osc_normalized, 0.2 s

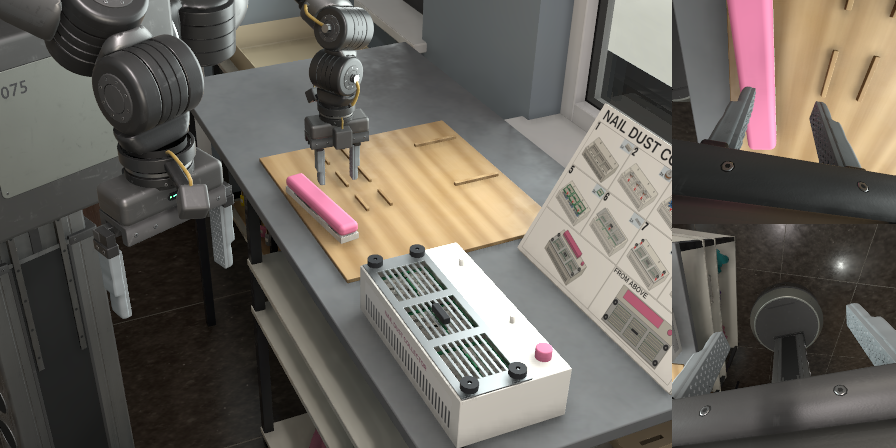R 518 -99 435, 0 0 -100, 0 -100 0, 110. L 40 557 93, 0 0 -100, 43 90 0, 52. Base. Camera 1195 -492 988, -62 56 -54, 68 74 -1

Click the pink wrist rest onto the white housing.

[0.000, 0.000, 0.000, 0.000, 0.000, 0.000, -1.00, -0.280, -0.051, -0.045, 0.000, 0.002, 0.192, 0.05, 0.000, 0.000, 0.000]
